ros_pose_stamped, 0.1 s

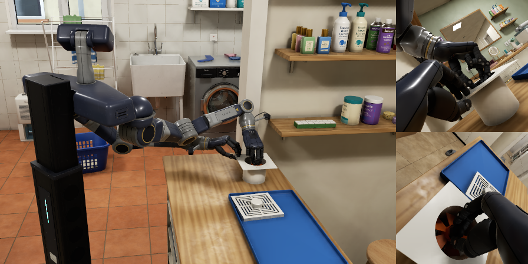R 593 -383 88, 0 0 -100, -52 -85 0, 17, tips 15 27 125, 25 59 126, 7 58 125, -10 43 56, -22 42 51. L 581 -292 90, 32 -76 -57, -22 53 -82, 5, tips 16 -36 124, 22 -55 125, 4 -57 124, -12 -51 122, -28 -53 109. Base. Camera -729 -1178 815, 71 60 -37, 65 -76 2
right_pose: {position: {x: 0.5928, y: -0.3827, z: 0.0877}, orientation: {x: 0.962, y: -0.272, z: 0.002, w: 0.000}}
right_gripper: {position: 0.0169}
right_thumb: {thumb_x: 0.0153, thumb_y: 0.0269, thumb_z: 0.1247}
right_index: {index_x: 0.0248, index_y: 0.0592, index_z: 0.1260}
right_middle: {middle_x: 0.0067, middle_y: 0.0583, middle_z: 0.1251}
right_ring: {ring_x: -0.0102, ring_y: 0.0428, ring_z: 0.0561}
right_little: {little_x: -0.0218, little_y: 0.0416, little_z: 0.0507}
left_pose: {position: {x: 0.5806, y: -0.2919, z: 0.0899}, orientation: {x: -0.172, y: 0.870, z: -0.453, w: 0.093}}
left_gripper: {position: 0.0048}
left_thumb: {thumb_x: 0.0160, thumb_y: -0.0362, thumb_z: 0.1238}
left_index: {index_x: 0.0216, index_y: -0.0552, index_z: 0.1249}
left_middle: {middle_x: 0.0040, middle_y: -0.0567, middle_z: 0.1245}
left_ring: {ring_x: -0.0124, ring_y: -0.0508, ring_z: 0.1218}
left_little: {little_x: -0.0277, little_y: -0.0527, little_z: 0.1091}
base: {forward: 0.0000, left: 0.0000, turn_left: 0.000}

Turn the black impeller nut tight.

right_pose: {position: {x: 0.5934, y: -0.3823, z: 0.0874}, orientation: {x: 0.961, y: -0.276, z: 0.001, w: 0.000}}
right_gripper: {position: 0.0027}
right_thumb: {thumb_x: 0.0163, thumb_y: 0.0319, thumb_z: 0.1237}
right_index: {index_x: 0.0238, index_y: 0.0562, index_z: 0.1250}
right_middle: {middle_x: 0.0057, middle_y: 0.0563, middle_z: 0.1241}
right_ring: {ring_x: -0.0106, ring_y: 0.0423, ring_z: 0.0558}
right_little: {little_x: -0.0214, little_y: 0.0416, little_z: 0.0506}
left_pose: {position: {x: 0.5808, y: -0.2923, z: 0.0889}, orientation: {x: -0.173, y: 0.871, z: -0.451, w: 0.091}}
left_gripper: {position: 0.0000}
left_thumb: {thumb_x: 0.0176, thumb_y: -0.0521, thumb_z: 0.1180}
left_index: {index_x: 0.0210, index_y: -0.0492, index_z: 0.1228}
left_middle: {middle_x: 0.0045, middle_y: -0.0470, middle_z: 0.1199}
left_ring: {ring_x: -0.0124, ring_y: -0.0507, ring_z: 0.1218}
left_little: {little_x: -0.0277, little_y: -0.0526, little_z: 0.1091}
base: {forward: 0.0000, left: -0.0001, turn_left: 0.000}
